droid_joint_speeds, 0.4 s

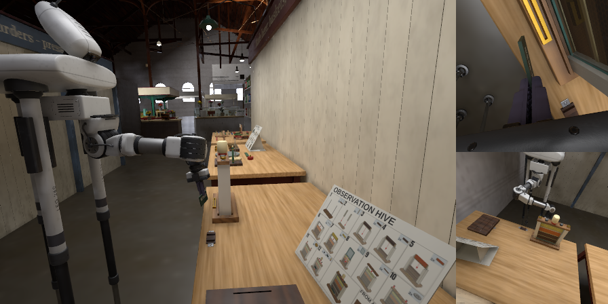R joints 19 88 -104 121 -108 87 28, 587 248 124, 19 -10 -98, 95 -23 21, 3. Torso joints 678. Base. Camera 691 -909 560, 3 98 -19, 100 -4 -3

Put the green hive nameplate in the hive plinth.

[-0.56, 0.00, -0.02, -0.51, -0.07, -0.05, -0.38, 1.00, 0.000, 0.000, 0.000, 0.000]
